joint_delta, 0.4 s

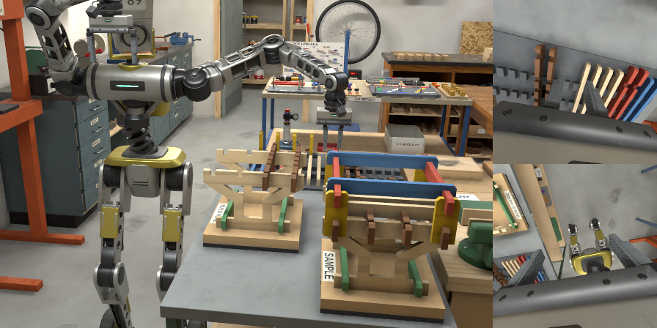R joints 145 1 -101 67 145 -104 67, 339 43 452, 0 0 -100, 0 -100 0, 110. L joints 49 126 -77 83 116 -73 -47, 113 683 156, -1 0 -100, -3 -100 0, 33. Torso joints 439. Base. Camera 1816 579 661, -94 -10 -32, -11 99 1

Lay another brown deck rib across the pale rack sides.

R500499500499500500500500 L592491335373521539337500
